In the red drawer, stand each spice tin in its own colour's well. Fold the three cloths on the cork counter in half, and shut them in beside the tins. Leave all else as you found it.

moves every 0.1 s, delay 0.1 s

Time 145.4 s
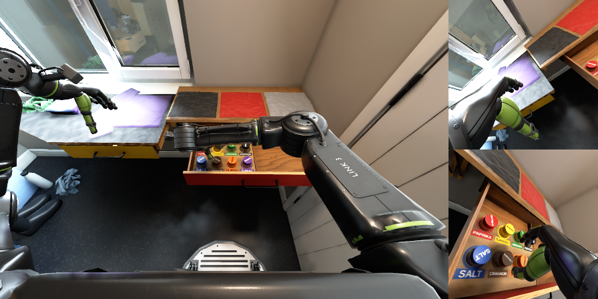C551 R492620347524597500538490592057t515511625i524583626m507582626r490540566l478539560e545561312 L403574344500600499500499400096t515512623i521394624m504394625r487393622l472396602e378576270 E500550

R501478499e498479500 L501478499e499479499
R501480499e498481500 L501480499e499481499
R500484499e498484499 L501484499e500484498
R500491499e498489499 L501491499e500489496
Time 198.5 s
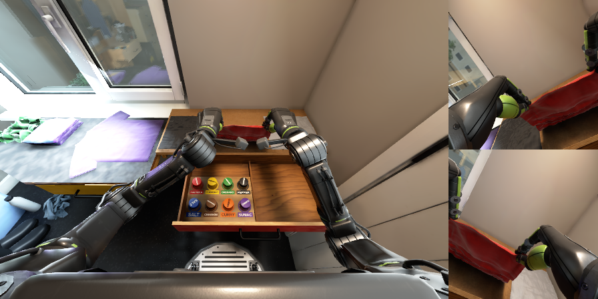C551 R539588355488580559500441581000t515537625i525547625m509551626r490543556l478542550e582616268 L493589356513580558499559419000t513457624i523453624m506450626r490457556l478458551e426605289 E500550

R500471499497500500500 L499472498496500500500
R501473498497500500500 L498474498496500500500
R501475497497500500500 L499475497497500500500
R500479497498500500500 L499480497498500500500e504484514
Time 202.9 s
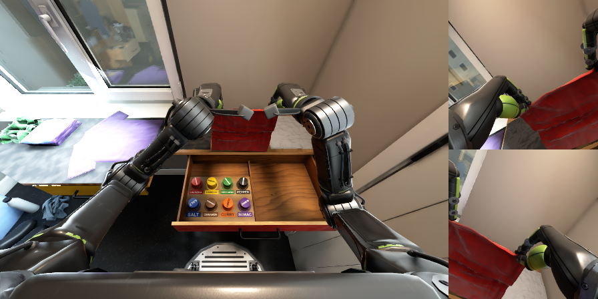C551 R539572354488584552501447585000t515537625i525547625m509551626r490543556l478542550e580607282 L493572354512585552499552415000t513457624i523453624m506450626r490457556l478458551e430595298 E500550

B484509448
B481511437
B479512433
B479512433
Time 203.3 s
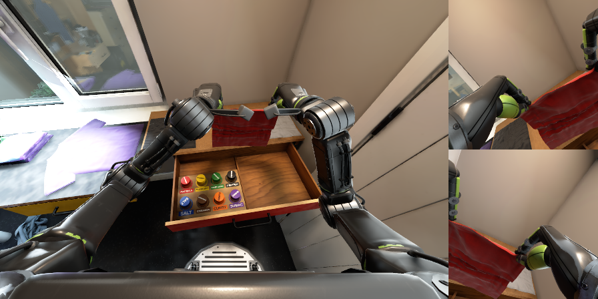C551 R539571354488584553501447585000t515537625i525547624m509551626r490543556l478542550e580607283 L493572354512584552499553415000t513457624i523454624m506450626r490457556l478458551e430595299 E500550

B481511439
B484508449
B489506463
R501500501500500500500 B494503480
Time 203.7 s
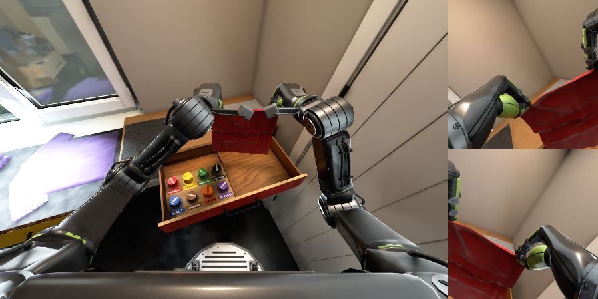C551 R539571354488584553501447585000t515537625i524547624m509551626r490543556l478542550e580607284 L493572355512584552499553415000t513457624i523454624m506450626r490457556l478458551e430595299 E500550

hold
hold
hold
hold
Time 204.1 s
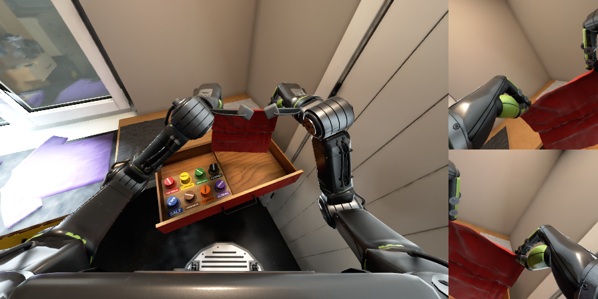C551 R539572354488584553500447585000t515537625i524547624m509551626r490543556l478542550e580607283 L493572354512584552499553415000t513457624i523454624m506450626r490457556l478458551e430595298 E500550

hold
R499498498
L499499499
R500499500
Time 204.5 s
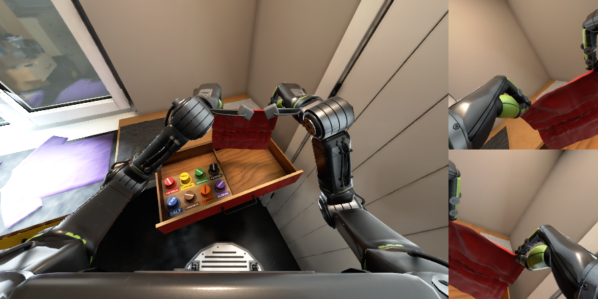C551 R539572354488584553500447585000t515537625i524547624m509551626r490543556l478542550e580607283 L493572354512584552499553415000t513457624i523454624m506450626r490457556l478458551e430595299 E500550

Ri496491496
hold
hold
hold
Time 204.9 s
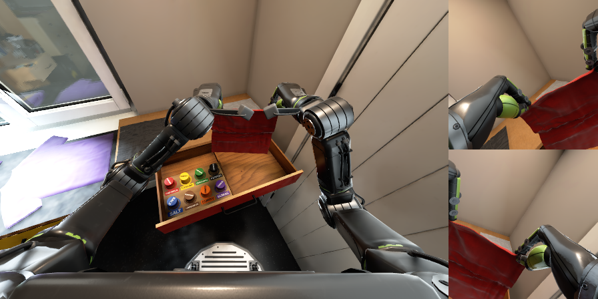C551 R539572354488584553500447585000t515537625i525546624m509551626r490543556l478542550e580607283 L493572354512584552499553415000t513457624i523454624m506450626r490457556l478458551e430595299 E500550

R504501501500498500500 L504501497500498500500
R509503503499495500500 L508503494499496500500
R514506504499493500500 L513505491499493500500
R517508505499491500500 L516507489499491499500
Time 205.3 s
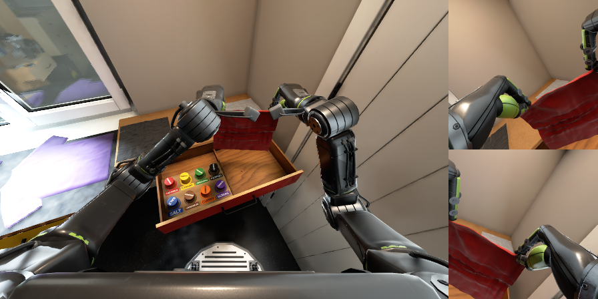C551 R542573355485585551495448585000t515537625i525546624m509551626r490543556l478542550e584607280 L496574352509585552504552415000t513457624i523454624m506450626r490457556l478458551e435595299 E500550

R518511505499490500500 L517510487499490499500
R517512505499490500500 L517511487499490500500
R515513504499490500500 L515513488499490500500
R513514503499491500500 L513514489499491499500
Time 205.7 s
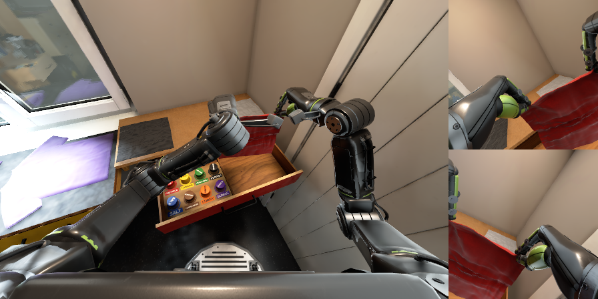C551 R548579357478586546482450585000t515537625i525546624m509551626r490543556l478542550e591607274 L503579347502585552517551416000t513457624i523453624m506450626r490457556l478458551e446596299 E500550

R511515503499493499500 L512516490498492499500e514500499
R510517502499495499500 L511517491498494500500e513503497
R510518501499496500500 L509518492499495500500e514511490
R509519500499496500500 L508520491498496499500e514515486
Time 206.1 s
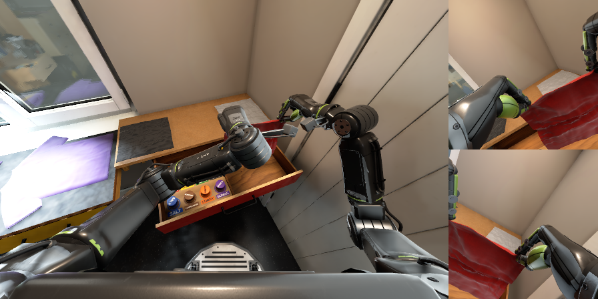C551 R552586358474587542474452584000t515537625i525546624m509551626r490543556l478542550e595608268 L509587344497586550526549417000t513457624i523453625m506450626r490457556l478458551e453599296 E500550

R507519500499496499500 L507520492498496499500e511513487
R506518499500496499500 L505519494499496500500
R504515499500497500500 L503516496499497500500
R503511499 L502512497499498500500
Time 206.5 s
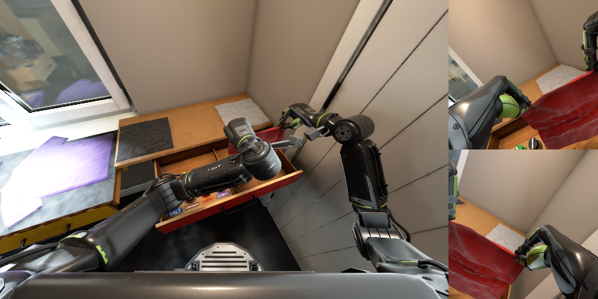C551 R554594357472587540469453582000t515537625i525546624m509551626r490543556l478542550e596610263 L512595341495587548531547418000t513457624i523453625m506450626r490457556l478458551e456603292 E500550

R501506500 L500506498
R500502500500500499500
L498500499
hold
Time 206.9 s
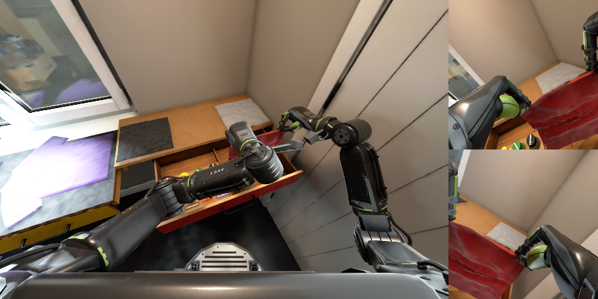C551 R555596357472588539469453583000t515537625i525546624m509551626r490543556l478542550e596610262 L512597341495587548531547418000t513457624i523453625m506450626r490457556l478458551e457604291 E500550

hold
hold
hold
hold
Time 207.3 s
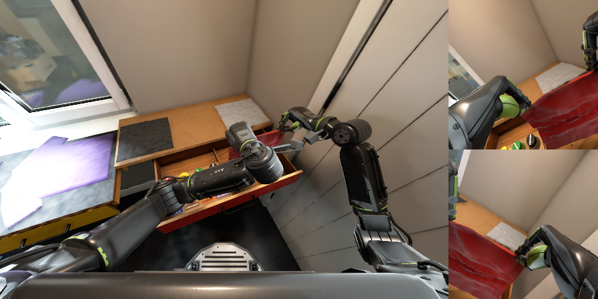C551 R555596357472588539469453583000t515537625i525546624m509551626r490543556l478542550e596610262 L512597341495587548531547418000t513457624i523453625m506450626r490457556l478458551e457604291 E500550

hold
hold
R500502501500500500500 L498503501
R499506503 L497507503499500499500e494499503
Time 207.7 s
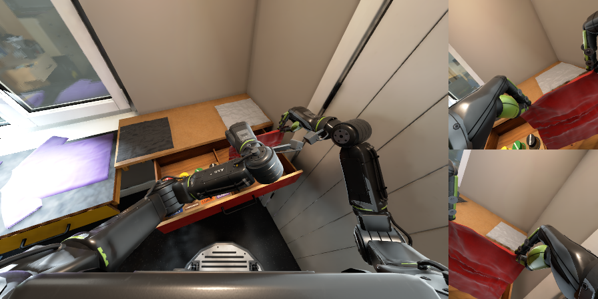C551 R555596357472588539469453583000t515537625i525546624m509551626r490543556l478542550e596610262 L512597341495587548531547418000t513457624i523453625m506450626r490457556l478458551e457604291 E500550

R498510505499500500500 L496510505e490496506
R497512507499500499500 L495512506499500500500e487494507
R496513509499500499500 L495514508e487494507
R495514510 L494514510498501500500e488498504
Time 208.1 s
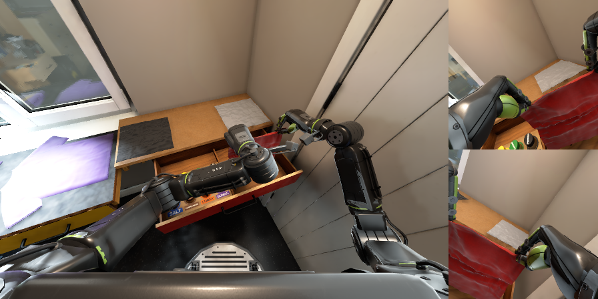C551 R554602360472589537468455583000t515537625i525546624m509551626r490543556l478542550e595611263 L511603344495588547532546417000t513457624i523453625m506450626r490457556l478458551e452602294 E500550

R495514511 L494514511498501499500e490502500
R495513512 L493513512
R495512513499500499500 L494513513499500499500
R495512512 L494513513
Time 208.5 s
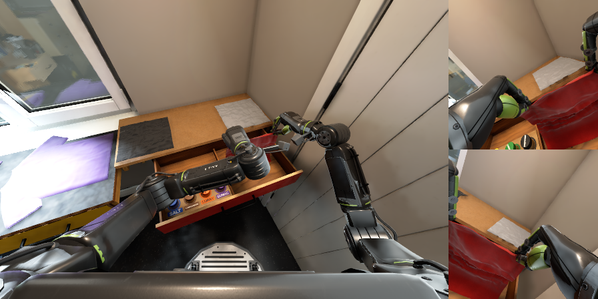C551 R552608366473589536468456584000t515537625i525546624m509551626r490543556l478542550e591612265 L509609349496589546532544416000t513457624i523453625m506450626r490457556l478458551e449603293 E500550

R494512512 L493514512499500500500
R494513512499500499500 L493513512
R494512512 L494513512499500499500
R495512512 L494513513
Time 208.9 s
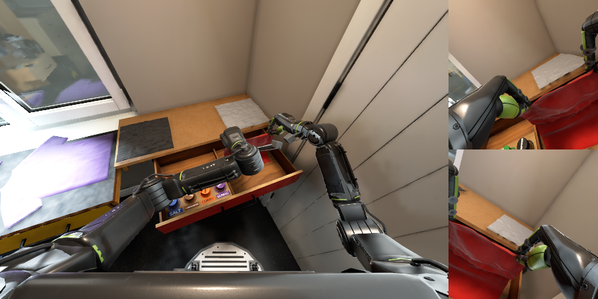C551 R550614371473590535468457584000t515537625i525546624m509551626r490543556l478542550e588613268 L507615354496589544533543416000t513457624i523453625m506450626r490457556l478458551e446604292 E500550

R495512512499500500500 L493513513499501499500
R494511511 L493512513
R494510511 L494512512499500500500
R495510510500500499500 L494511511498500500500
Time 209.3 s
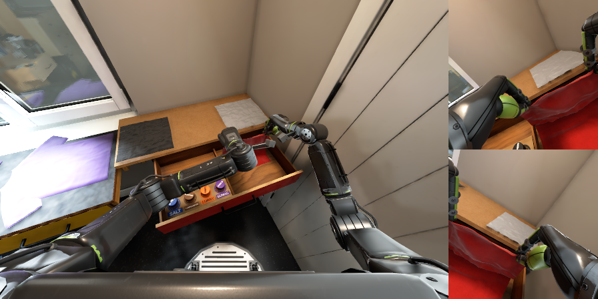C551 R548620377473590534468458585000t515537625i525546624m509551626r490543556l478542550e585613271 L505620360496590543533542415000t513457624i523453625m506450626r490457556l478458551e445605292 E500550

R496508508499500499500 L495508508e496498502
R497505506 L496505506e496498502
L497502503e498499501
R499499500
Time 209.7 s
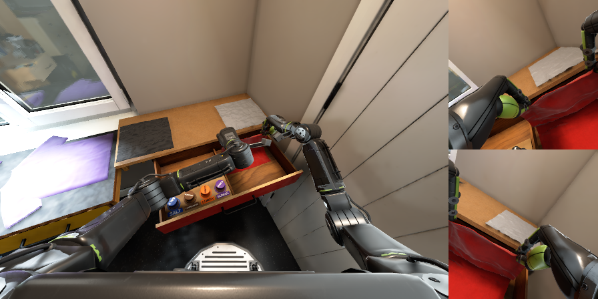C551 R547623379474591533467459585000t515537625i525546624m509551626r490543556l478542550e583612273 L504623363497591542533541415000t513457624i523453625m506450626r490457556l478458551e444604292 E500550

R499498499 L499499499
hold
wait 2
R498501502 L498500502
R496503506 L496503506
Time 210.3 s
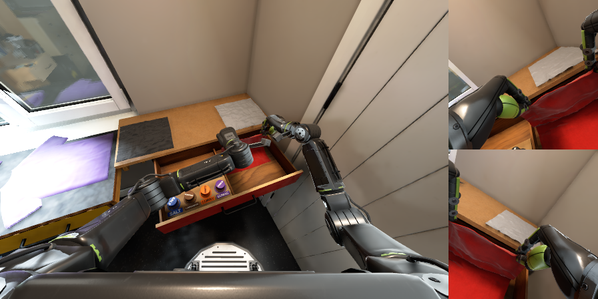C551 R546623380474591533467459585000t515537625i525546624m509551626r490543556l478542550e583612274 L504624363497591542532541415000t513457624i523453625m506450626r490457556l478458551e444604292 E500550

R494505510 L494506510
R493507511500500499500 L493508511499500499500
R494510511499500499500 L494510511
R494512510 L495512510
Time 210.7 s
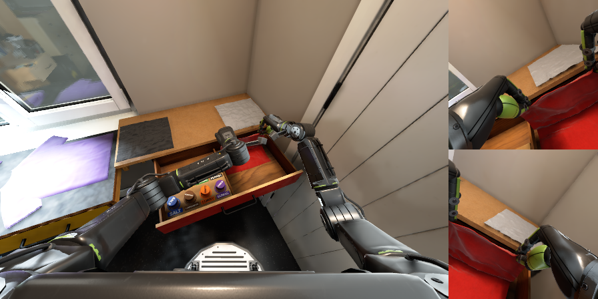C551 R544627385474591532467460586000t515537625i525546624m509551626r490543556l478542550e580611277 L501628368497591541533540414000t513457624i523453625m506450626r490457556l478458551e443604292 E500550

R496514508 L496514508499500500500
R496515506499500499500 L496514506499500499500
R497514503498500499500 L498514503499500499500
R499512499498500499500 L499513500498500499500
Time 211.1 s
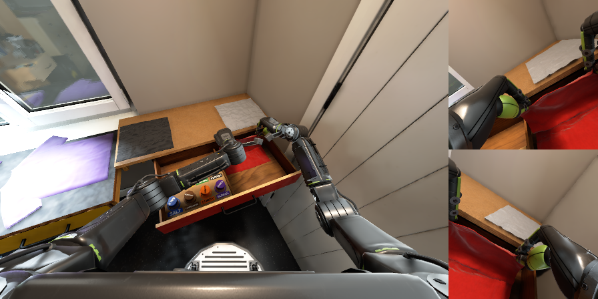C551 R543633388475592531467462586000t515537625i524546624m509551626r490543556l478542550e577611279 L500634371498592540533538414000t513457624i523453625m506450626r490457556l478458551e443605291 E500550

R503508491498500499500 L502508492498500499500
R506505484498500499500 L505504484498500499500e499503497
R507503481498500499500 L506503480498500499500
R506504481498500499500 L505505481498500499500
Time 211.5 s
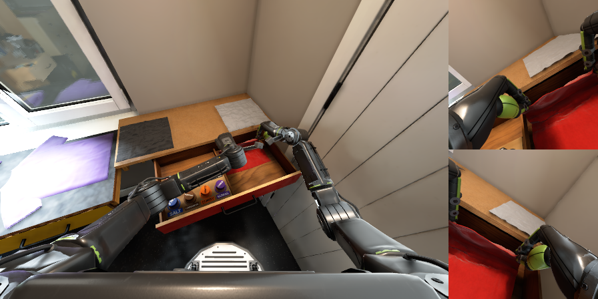C551 R545637382476593528466465588000t515537625i525546624m509551626r490543556l478542550e579613275 L502637366499593537534535413000t513457624i523453625m506450626r490457556l478458551e443607290 E500550

R506506483 L505507482498500499500
R505508484498500499500 L505508484498500499500
R505509485 L505509485
R505510486498500499500 L505510485498500500500
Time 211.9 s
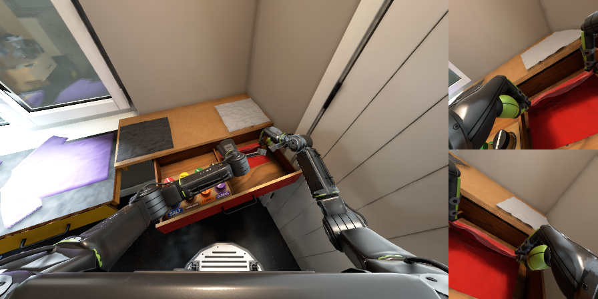C551 R548641375477594526466468588000t515537625i525546624m509551626r490543556l478542550e583615269 L505641359500594534534532412000t513457624i523453625m506450626r490457556l478458551e444610287 E500550

R505511486 L504510486
R504511486499500500500 L504511487499500499500
R504511487499500500500 L504511488499500499500
R504509490499500499500 L503511489
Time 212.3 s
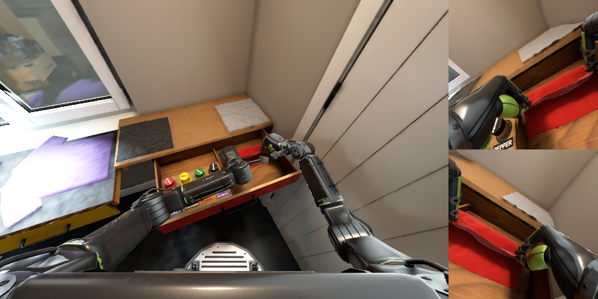C551 R550646370478594524466469589000t515537625i525546624m509551626r490543556l478542550e585617264 L507647354500595533534530411000t513457624i523453625m506450626r490457556l478458551e445613284 E500550

R502508492 L502509491499500499500
R501506494 L501506494
R500503496 L500502496
R500500498 L500500498
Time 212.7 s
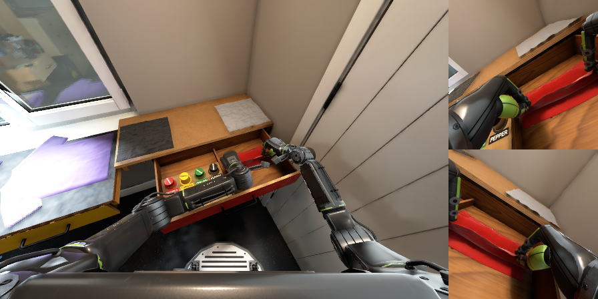C551 R551649367478595523466470589000t515537625i525546624m509551626r490543556l478542550e585617262 L508650351501595532534529411000t513457624i523453625m506450626r490457556l478458551e446614282 E500550

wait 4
R499498500
R498498500 L498498499
hold
hold
